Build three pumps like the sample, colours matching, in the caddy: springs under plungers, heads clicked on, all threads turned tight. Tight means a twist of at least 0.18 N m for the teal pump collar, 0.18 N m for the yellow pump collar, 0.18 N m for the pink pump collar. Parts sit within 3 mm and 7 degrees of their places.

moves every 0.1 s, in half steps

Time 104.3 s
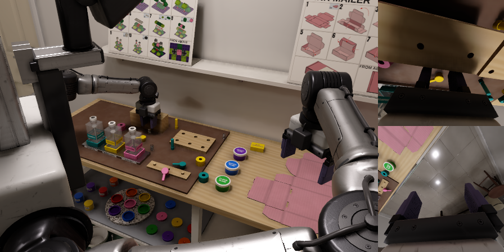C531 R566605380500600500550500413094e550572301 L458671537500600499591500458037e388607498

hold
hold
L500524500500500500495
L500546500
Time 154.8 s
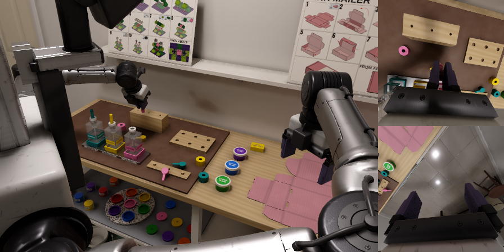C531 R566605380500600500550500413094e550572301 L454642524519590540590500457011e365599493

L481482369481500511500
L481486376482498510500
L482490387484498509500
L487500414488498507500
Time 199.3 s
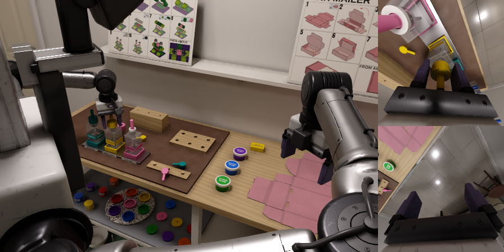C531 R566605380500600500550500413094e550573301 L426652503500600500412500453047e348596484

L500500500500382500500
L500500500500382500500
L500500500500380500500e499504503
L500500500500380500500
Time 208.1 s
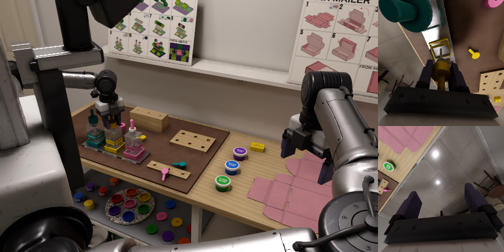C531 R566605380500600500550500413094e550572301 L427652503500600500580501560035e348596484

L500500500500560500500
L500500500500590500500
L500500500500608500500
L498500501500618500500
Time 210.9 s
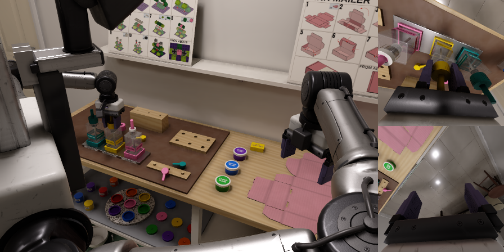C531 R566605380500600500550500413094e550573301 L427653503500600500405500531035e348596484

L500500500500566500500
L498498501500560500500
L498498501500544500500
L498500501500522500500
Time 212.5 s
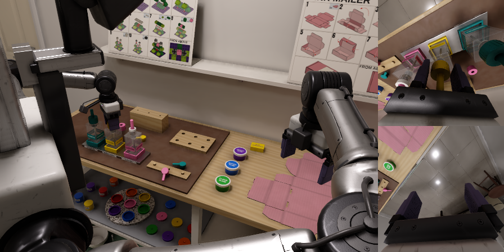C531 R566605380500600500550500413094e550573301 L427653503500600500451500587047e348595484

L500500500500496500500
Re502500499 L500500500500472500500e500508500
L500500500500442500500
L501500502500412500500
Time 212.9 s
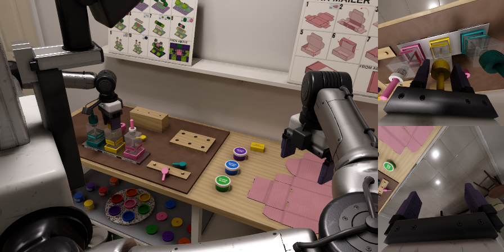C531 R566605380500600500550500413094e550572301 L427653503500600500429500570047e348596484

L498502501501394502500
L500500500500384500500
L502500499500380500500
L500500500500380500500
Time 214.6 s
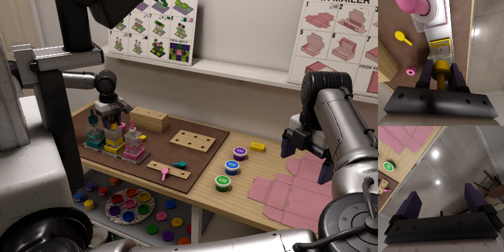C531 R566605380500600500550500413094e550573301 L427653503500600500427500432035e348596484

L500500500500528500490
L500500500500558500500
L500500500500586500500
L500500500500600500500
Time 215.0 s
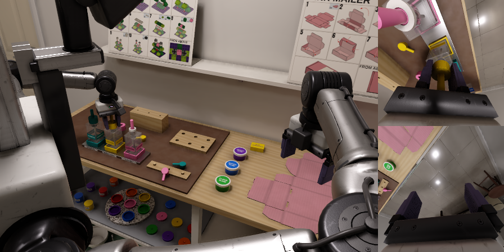C531 R566605380500600500550500413094e550573301 L427653503500600500411500454035e348596484

L500500500500594500500
L498500501500574500500
L498500501501544502500
hold
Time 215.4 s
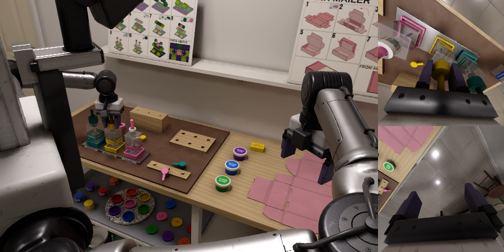C531 R566605380500600500550500413094e550573301 L427653503501600500401501515035e348595484

hold
hold
L498500501500526500500e499508503
L498500501500558500500
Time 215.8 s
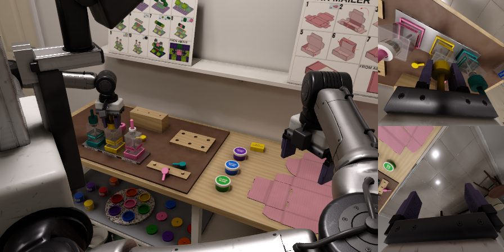C531 R566605380500600500550500413094e550573301 L427653503500600500401500517035e348596484

L500500500501586502500
L500500500501600502500
L500500500501594502500
L498500501500574500512
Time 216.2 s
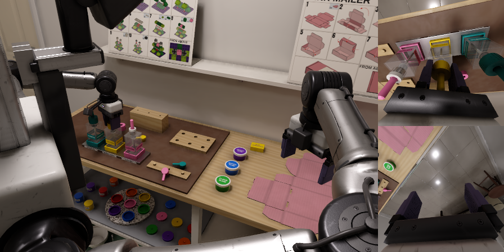C531 R566605380500600500550500413094e550573301 L427653503500600500435500576035e348596484

L498500501500542500500
L498500501501516502500
hold
L502500499500496500500
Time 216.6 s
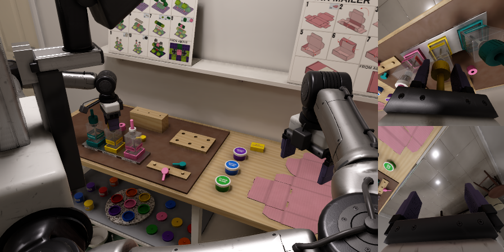C531 R566605380500600500550500413094e550573301 L426653503500600500451500587047e348595484

L500500500500474500500
L500500500500448500500
L500500500500420500500
L500500500500402500500e498504501
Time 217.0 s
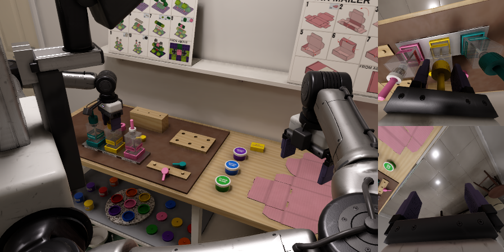C531 R566605380500600500550500413094e550573301 L427653503500600500425500566047e348595484

Re499494498 L500498500500394500500
L500498500500392500500
L500500500500392500500e499504503
L500502500500392500500
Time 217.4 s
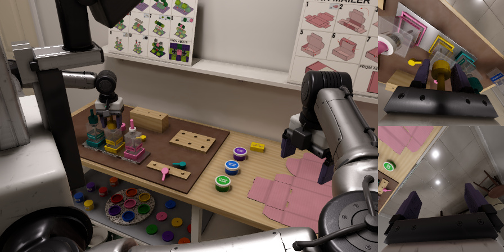C531 R566605380500600500550500413094e550572301 L427653503500600500400500495047e348596484

L500500500500392500500
L500500500500392500500
L500500500500394500500
L500498500500396500500
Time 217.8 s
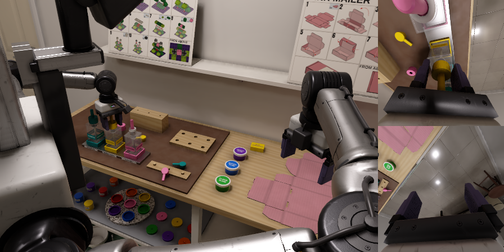C531 R566605380500600500550500413094e550572301 L427653503500600500432500427047e348596484

L500498500500410500500
L500500500500430500460
L500500500500458500460
L500500500500484500460
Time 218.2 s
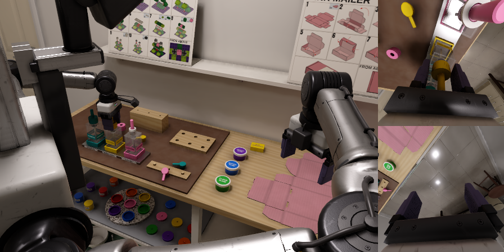C531 R566605380500600500550500413094e550572301 L427653503500600500477500403047e348595484

hold
hold
L500500500500500500461
hold
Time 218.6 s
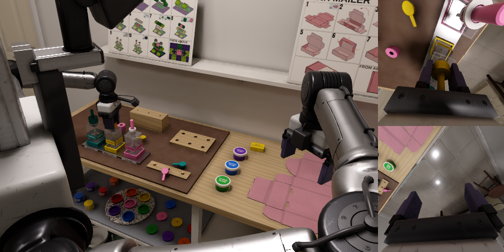C531 R566605380500600500550500413094e550572301 L427652503500600500478500403035e348595484

hold
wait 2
L500500500500524500500
L500502500500552500500e501506502
L500502500500576500500
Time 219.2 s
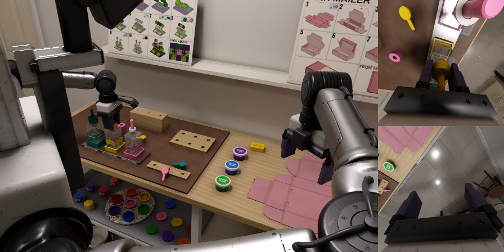C531 R566605380500600500550500413094e550572301 L427653503500600500461500408035e348595484

L500502500500590500500
L500500500500596500500
L500500500500598500500
L500500500500600500500
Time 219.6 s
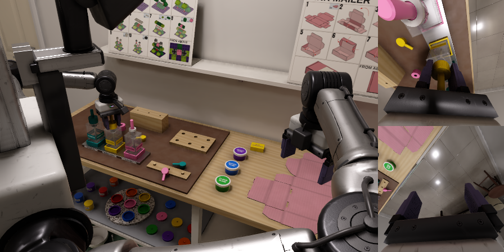C531 R566605380500600500550500413094e550572301 L427653503500600500413500452035e348595484

L500500500500598500500
Re501500502 L500500500501584502500e500506500
L500500500500568500500
L500500500500542500500
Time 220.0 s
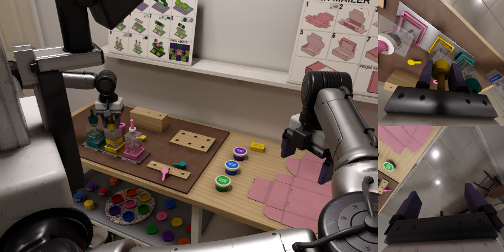C531 R566605380500600500550500413094e550572301 L427653503500600500400500507035e348596484

hold
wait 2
L500500500500504500513
hold
hold
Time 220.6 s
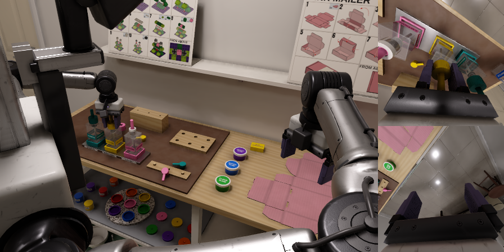C531 R566605380500600500550500413094e550572301 L427653503500600500401500514035e348596484

hold
hold
hold
hold
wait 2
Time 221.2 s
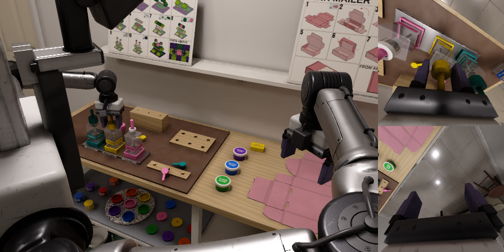C531 R566605380500600500550500413094e550572301 L427653503500600500401500516048e348596484

hold
L501470506500494500512
L502444512500486500500
L502446524500472500500
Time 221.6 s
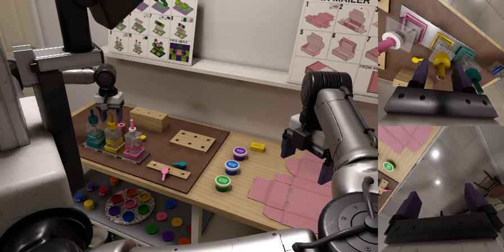C531 R566605380500600500550500413094e550572301 L427645505500600500400500509057e348596484

L502470533500460500500
L503494544500446500500
L502512554500436500500
L499526557500430500500
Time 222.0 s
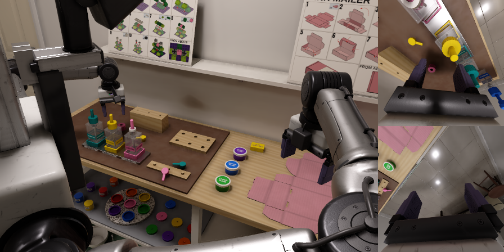C531 R566605380500600500550500413094e550572301 L427645515500600499405500469060e351596485

L496534559501430502500
L495538557501430502500
L495542557500430500500
L494544556502430499500
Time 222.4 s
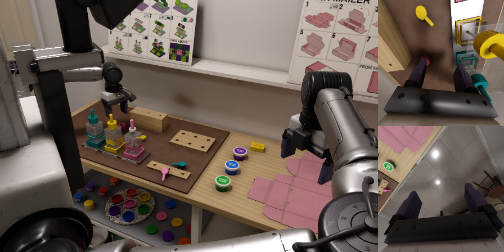C531 R566605380500600500550500413094e550572301 L426653527500600499433499426060e355597488

L494546556502430499500
L496548555500430500500
L495548553500430500500
L496546552501432502500
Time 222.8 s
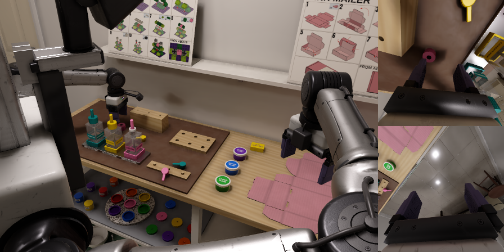C531 R566605380500600500550500413094e550572301 L426662537500600499471499404060e360599491

L494546549501438502500
L496542539502452499500
L495538525502468499500
L498522513500484500500
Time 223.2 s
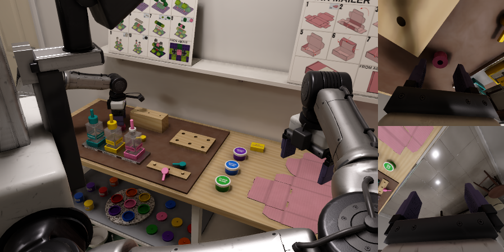C531 R566605380500600500550500413094e550572301 L425672545500600500508500400060e366602493

hold
hold
L500500500
L500504500
L502520499
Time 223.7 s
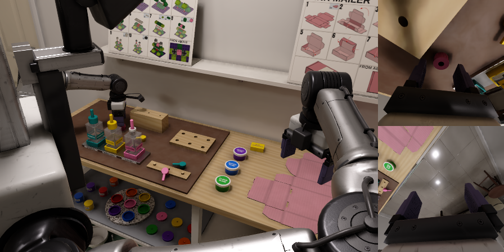C531 R566605380500600500550500413094e550572301 L425672546500600500509500400060e367602493

L501536497500500500495
L501542497
L502536499
L500520500
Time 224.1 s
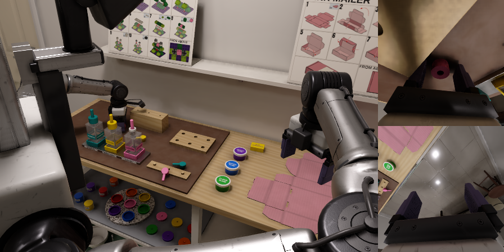C531 R566605380500600500550500413094e550572301 L425680545500600500509500400060e369604494

L500506500
L498500501502500499495
L500500500
L500500500500500500495
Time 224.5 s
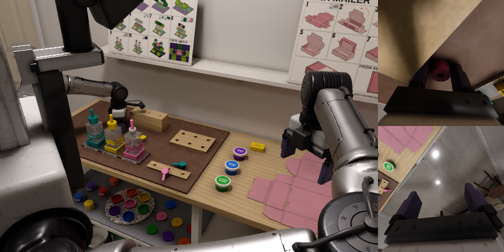C531 R566605380500600500550500413094e550572301 L425680545500600500509500400050e369604494

hold
L500500500500500500495
hold
L500500500500500500495
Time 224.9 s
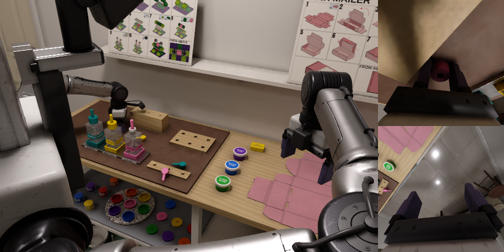C531 R566605380500600500550500413094e550572301 L425680545500600500509500400040e369604494

hold
L500500500500500500495
hold
hold
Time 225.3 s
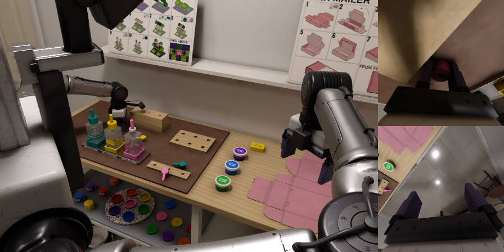C531 R566605380500600500550500413094e550572301 L425681545500600500509500400035e369604494

hold
hold
L503468494500494500500
L509436484500486500500
L519414460499468503500
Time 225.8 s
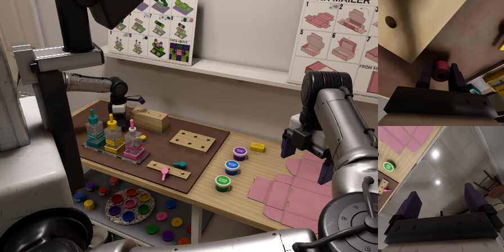C531 R566605380500600500550500413094e550572301 L426672543500600500516500401035e366602493

L529408436497448504500
L538408420499434503500
L542410414498428501500
L544414410497426499500
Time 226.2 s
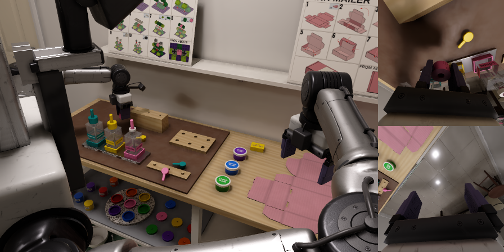C531 R566605380500600500550500413094e550572301 L434653526499600500559501419035e361599491

L543418408497426499500
L544424405500426500500
L545432403500426500500
L545448403499428498500
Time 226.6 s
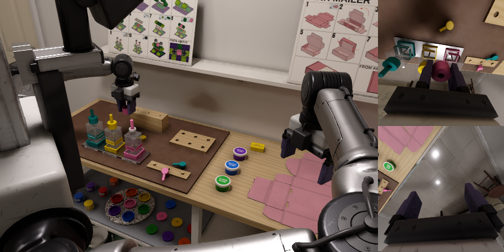C531 R566605380500600500550500413094e550572301 L442638507499600500592501460035e362597492

L542466406499434498500
L533490427500452500500
L521512450500468500500
L511532474500484500500
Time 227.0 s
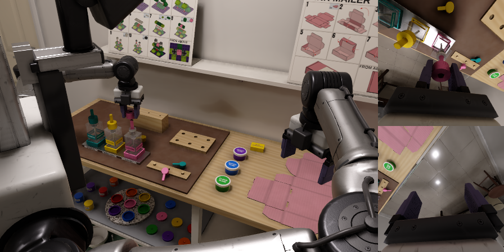C531 R566605380500600500550500413094e550572301 L448637493500600501600500491035e367598494

L504542491
L500530500
hold
hold
L500500500
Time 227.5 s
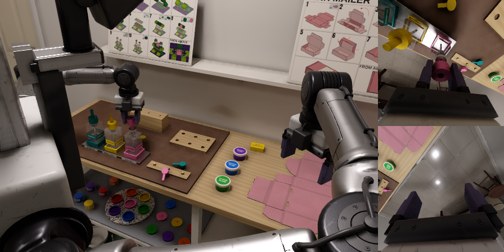C531 R566605380500600500550500413094e550572301 L448642493500600501600500492035e367599494

hold
L500504500
L501506502
L501510502
L500514500
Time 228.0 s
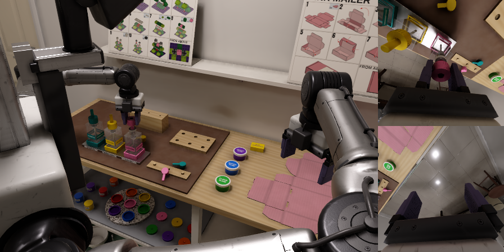C531 R566605380500600500550500413094e550572301 L448643493500600500600500492035e367599494

L500522500
L497526499
L497526499
L500524500
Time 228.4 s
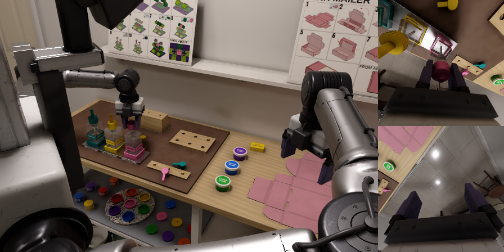C531 R566605380500600500550500413094e550572301 L448648493500600500600500492035e367600493

L500522500
L500518500
L500510500
L500504500
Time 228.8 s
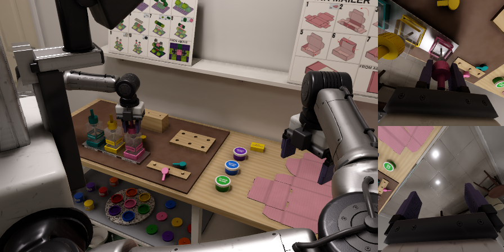C531 R566605380500600500550500413094e550572301 L448651493500600500600500492035e367600494

hold
hold
L500502500500528500500
L501502502500560500500
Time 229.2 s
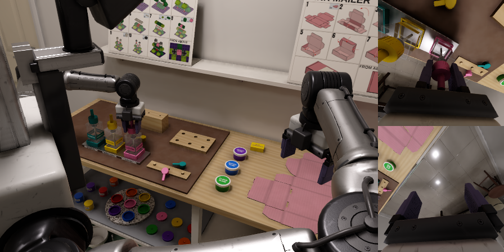C531 R566605380500600500550500413094e550572301 L448651493500600500598500479035e367600494

L501502502500590500500
L500502500500608500500
L500502500500618500500
L500502500500622500500
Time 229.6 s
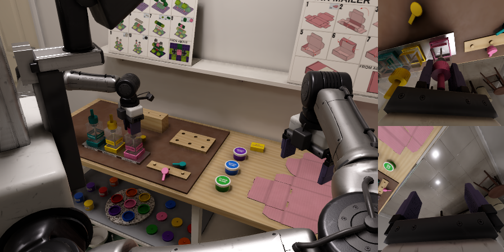C531 R566605380500600500550500413094e550572301 L448651493500600500555500417035e367600494

Re500502500 L500502500500620500500e500494500
L500502500500618500500
L500502500500620500500
L500502500500620500500
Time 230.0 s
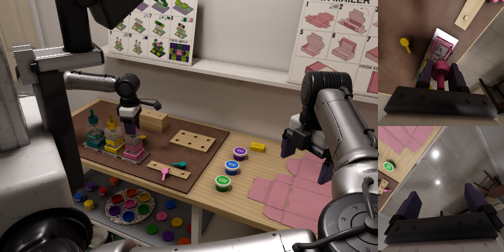C531 R566605380500600500550500413094e550573301 L448652493500600500473500404035e367600494

L500502500500620500500
L500502500502620499500
L500502500502620499500
L500502500503620501500
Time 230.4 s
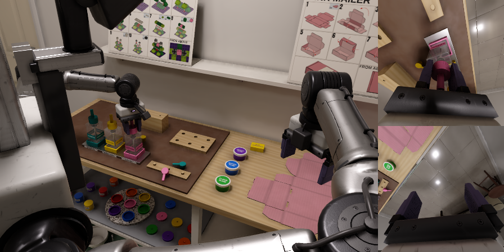C531 R566605380500600500550500413094e550573301 L448652493500600499410500457035e367600494

L500502500503618501500
L500502500502620499500
L500502500500620500500
L501502502500620500500
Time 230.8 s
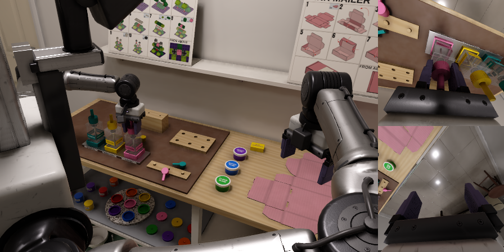C531 R566605380500600500550500413094e550573301 L448652493500600500408500540035e367600494

L501502502500618500500
L500502500500616500500
L500502500500600500500
L500502500500580500512
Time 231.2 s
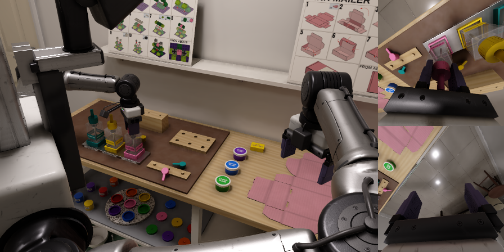C531 R566605380500600500550500413094e550573301 L448652493500600500462500592035e367601494

L500502500500546500500
hold
hold
hold
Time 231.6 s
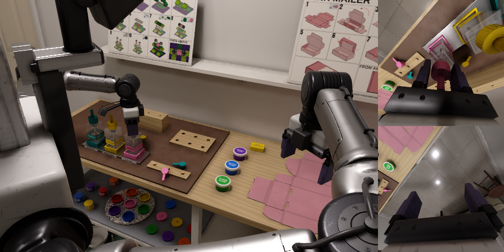C531 R566605380500600500550500413094e550573301 L448652493500600500474500597047e367601494

hold
L500500500500496500500
L500500500500472500500
Re500502500 L500500500500442500500e500492500
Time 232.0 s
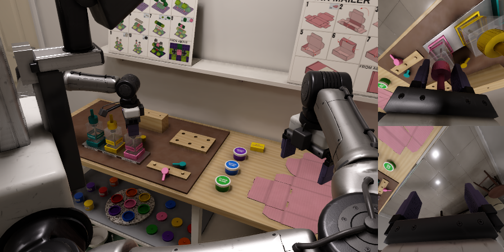C531 R566605380500600500550500413094e550573301 L448652493500600500467500594047e367601494

L500500500500410500500
L501496502502390499500
L500500500500382500500
L500500500500380500500
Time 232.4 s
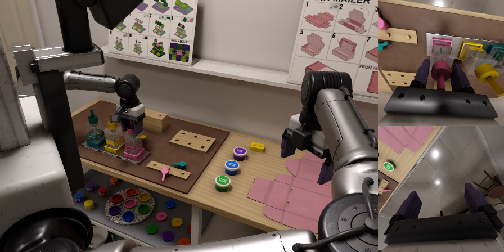C531 R566605380500600500550500413094e550573301 L448652493500600500408500539047e367600494

L500500500500378500500
L500498500500378500500
L500500500500380500500
L500500500500380500500
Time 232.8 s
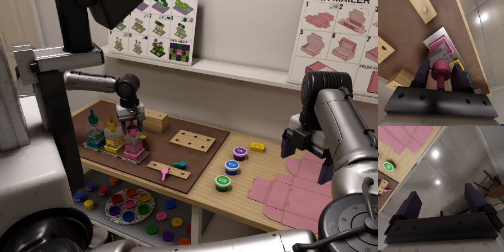C531 R566605380500600500550500413094e550573301 L448652493500600500411500455047e367600494

L500500500500378500500
L500500500500378500500
L500500500500380500500
L500500500500380500500
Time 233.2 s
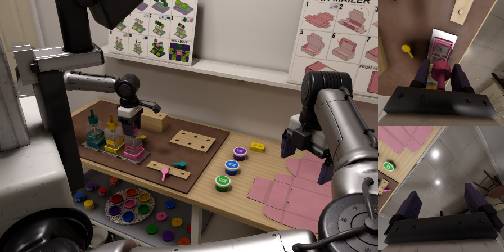C531 R566605380500600500550500413094e550573301 L448652493500600500466500406047e367600494

L500500500500378500500
L500500500500378500500
L500500500500380500500
L500500500500380500500
